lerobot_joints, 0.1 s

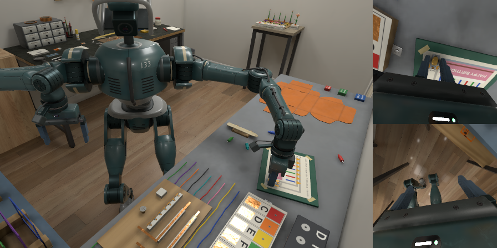R joints 106 55 -88 122 -74 98 -112, 363 -204 132, 0 0 -100, 0 -100 0, 110. L joints 94 62 -98 72 93 -86 -110, 510 465 20, 0 -1 -100, -88 48 0, 26. Torso joints 263. Base. Camera 1031 80 635, -81 13 -57, 14 99 3
{"right_j1.pos": 106.3, "right_j2.pos": 55.1, "right_j3.pos": -88.1, "right_j4.pos": 122.1, "right_j5.pos": -73.9, "right_j6.pos": 97.9, "right_j7.pos": -111.7, "right_grip.pos": 100, "left_j1.pos": 93.9, "left_j2.pos": 62.2, "left_j3.pos": -98.0, "left_j4.pos": 71.6, "left_j5.pos": 93.5, "left_j6.pos": -86.4, "left_j7.pos": -109.6, "left_grip.pos": 23, "t1.pos": 263.0, "forward.pos": 0.0, "left.pos": 0.0, "turn_left.pos": 0.0}

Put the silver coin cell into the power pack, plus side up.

{"right_j1.pos": 106.3, "right_j2.pos": 55.1, "right_j3.pos": -88.1, "right_j4.pos": 122.1, "right_j5.pos": -73.9, "right_j6.pos": 97.9, "right_j7.pos": -111.7, "right_grip.pos": 100, "left_j1.pos": 95.5, "left_j2.pos": 62.1, "left_j3.pos": -97.1, "left_j4.pos": 71.6, "left_j5.pos": 93.5, "left_j6.pos": -88.7, "left_j7.pos": -108.5, "left_grip.pos": 31, "t1.pos": 263.0, "forward.pos": 0.0, "left.pos": 0.0, "turn_left.pos": 0.0}
